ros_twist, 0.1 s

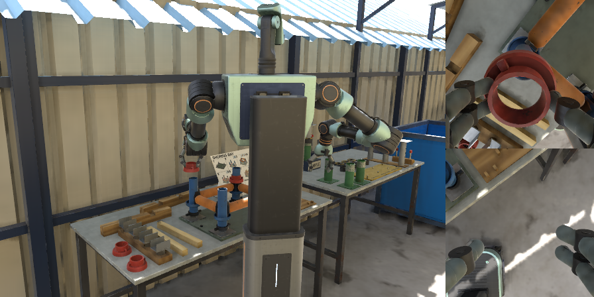R 417 -388 320, 30 0 -95, 0 -100 0, 73, tips 0 -46 145, 12 45 147, -12 45 147. L 604 249 316, 1 1 -100, -34 -94 -1, 49, tips 0 34 145, 12 -33 147, -12 -32 146. Base. Camera -1304 356 827, 97 -14 -22, -14 -99 1

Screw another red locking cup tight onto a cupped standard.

right_twist: {linear: {x: 0.015, y: -0.001, z: -0.006}, angular: {x: 0.00, y: 0.00, z: 0.00}}
right_gripper: {position: 0.073}
right_thumb: {thumb_x: 0.000, thumb_y: 0.000, thumb_z: 0.000}
right_index: {index_x: 0.000, index_y: 0.000, index_z: 0.000}
right_middle: {middle_x: 0.000, middle_y: 0.000, middle_z: 0.000}
left_twist: {linear: {x: 0.015, y: -0.001, z: -0.009}, angular: {x: 0.00, y: 0.00, z: 0.00}}
left_gripper: {position: 0.034}
left_thumb: {thumb_x: 0.000, thumb_y: 0.000, thumb_z: 0.000}
left_index: {index_x: 0.000, index_y: 0.000, index_z: 0.000}
left_middle: {middle_x: 0.000, middle_y: 0.000, middle_z: 0.000}
cmd_vel: {linear: {x: 0.004, y: -0.002}, angular: {z: 0.00}}
